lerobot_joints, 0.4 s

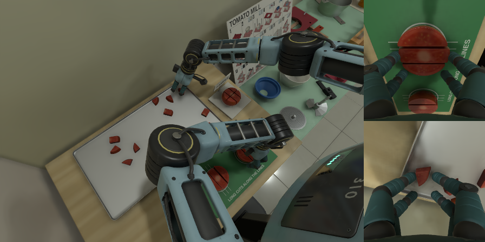R joints 66 13 -88 43 -101 57 94, 613 -104 876, 17 17 -97, -47 88 7, 24, tips 19 -20 131, 19 20 131, -19 20 131, -19 -20 131. L joints 72 -10 -116 98 -111 74 -66, 223 -96 891, 0 5 -100, -100 1 0, 71, tips 18 43 131, 19 -44 131, -19 -38 131, -19 38 131. Torso joints 825. Base. Camera 247 207 1554, 31 -29 -90, -64 -76 2
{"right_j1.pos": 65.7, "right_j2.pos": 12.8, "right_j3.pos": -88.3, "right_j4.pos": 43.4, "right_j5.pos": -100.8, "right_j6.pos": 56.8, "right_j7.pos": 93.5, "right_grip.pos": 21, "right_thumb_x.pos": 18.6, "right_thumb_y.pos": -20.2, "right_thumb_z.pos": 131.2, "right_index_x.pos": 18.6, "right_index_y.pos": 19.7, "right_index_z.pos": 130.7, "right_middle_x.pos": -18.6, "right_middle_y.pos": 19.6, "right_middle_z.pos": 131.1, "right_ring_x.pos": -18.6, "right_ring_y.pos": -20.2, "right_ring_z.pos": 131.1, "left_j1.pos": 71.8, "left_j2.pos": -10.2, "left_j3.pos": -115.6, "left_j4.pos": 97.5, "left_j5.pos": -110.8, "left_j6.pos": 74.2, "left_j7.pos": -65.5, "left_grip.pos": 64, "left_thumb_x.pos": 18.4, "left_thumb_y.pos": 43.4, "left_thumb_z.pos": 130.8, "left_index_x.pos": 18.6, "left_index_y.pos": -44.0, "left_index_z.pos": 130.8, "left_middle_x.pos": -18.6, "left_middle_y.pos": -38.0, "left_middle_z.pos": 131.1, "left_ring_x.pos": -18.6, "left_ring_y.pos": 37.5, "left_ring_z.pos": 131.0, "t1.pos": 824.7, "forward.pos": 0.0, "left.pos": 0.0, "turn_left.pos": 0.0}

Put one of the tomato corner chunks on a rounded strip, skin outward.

{"right_j1.pos": 65.7, "right_j2.pos": 12.8, "right_j3.pos": -88.3, "right_j4.pos": 43.4, "right_j5.pos": -100.8, "right_j6.pos": 56.8, "right_j7.pos": 93.5, "right_grip.pos": 1, "right_thumb_x.pos": 18.6, "right_thumb_y.pos": -15.5, "right_thumb_z.pos": 131.2, "right_index_x.pos": 18.6, "right_index_y.pos": 13.9, "right_index_z.pos": 130.7, "right_middle_x.pos": -18.6, "right_middle_y.pos": 12.3, "right_middle_z.pos": 131.1, "right_ring_x.pos": -18.6, "right_ring_y.pos": -11.6, "right_ring_z.pos": 131.1, "left_j1.pos": 71.7, "left_j2.pos": -10.3, "left_j3.pos": -115.5, "left_j4.pos": 97.4, "left_j5.pos": -110.7, "left_j6.pos": 74.3, "left_j7.pos": -65.2, "left_grip.pos": 72, "left_thumb_x.pos": 18.4, "left_thumb_y.pos": 49.0, "left_thumb_z.pos": 130.8, "left_index_x.pos": 18.6, "left_index_y.pos": -49.6, "left_index_z.pos": 130.7, "left_middle_x.pos": -18.6, "left_middle_y.pos": -44.0, "left_middle_z.pos": 131.1, "left_ring_x.pos": -18.6, "left_ring_y.pos": 43.6, "left_ring_z.pos": 131.0, "t1.pos": 824.7, "forward.pos": 0.0, "left.pos": 0.0, "turn_left.pos": 0.0}
